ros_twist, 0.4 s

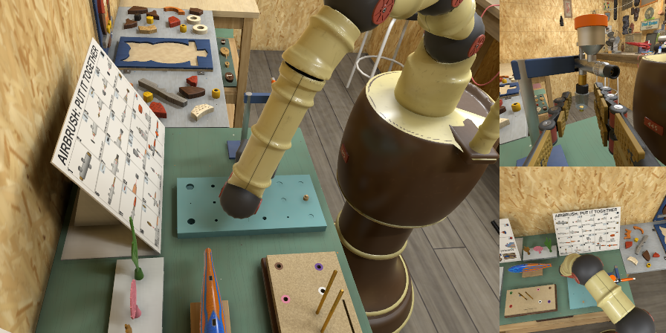R 443 66 119, -38 -93 -1, -93 38 -1, 34. Base. Camera 636 855 713, -13 -72 -68, -99 9 10

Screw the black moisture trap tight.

twist: {linear: {x: -0.001, y: 0.001, z: 0.000}, angular: {x: -0.01, y: 0.00, z: -0.17}}
gripper: {position: 0.018}
cmd_vel: {linear: {x: 0.000, y: 0.000}, angular: {z: 0.000}}
